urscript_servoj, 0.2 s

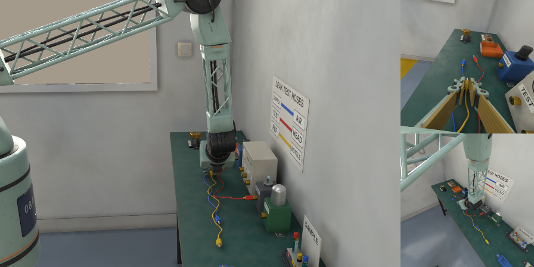R joints -17 66 108 -76 -48 8, 706 468 30, 1 76 -65, 100 -2 -1, 14. Torso joints 265. Base. Camera 506 -1045 708, 9 94 -32, 100 -10 1
servoj([-0.3040, 1.1575, 1.8866, -1.3326, -0.8374, 0.1315])
rq_move(235)
set_torso([0.265])
set_base([0.000, 0.000, 0.0000])

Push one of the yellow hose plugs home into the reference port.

servoj([-0.3040, 1.1536, 1.8888, -1.3339, -0.8371, 0.1334])
rq_move(255)
set_base([0.000, 0.000, 0.0001])
